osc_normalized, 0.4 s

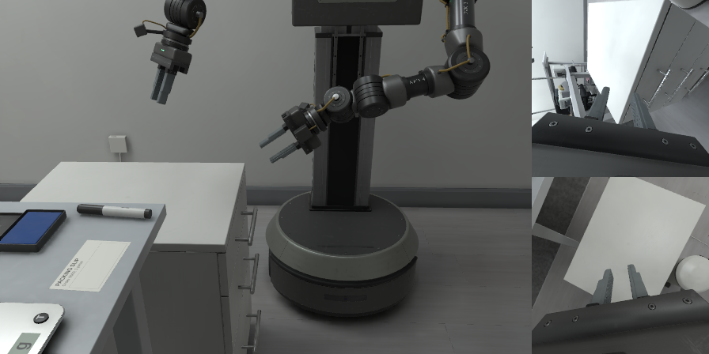R 448 -487 362, 26 -34 -91, -79 -62 0, 27. L 421 -229 212, 17 -83 -52, 0 53 -85, 38. Camera 1571 -152 708, -89 -7 -44, -6 100 -2

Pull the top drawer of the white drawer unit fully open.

[-0.002, 0.004, -0.232, 0.000, 0.000, 0.000, 0.51, -0.001, 0.001, -0.228, 0.000, 0.000, 0.000, 0.31]
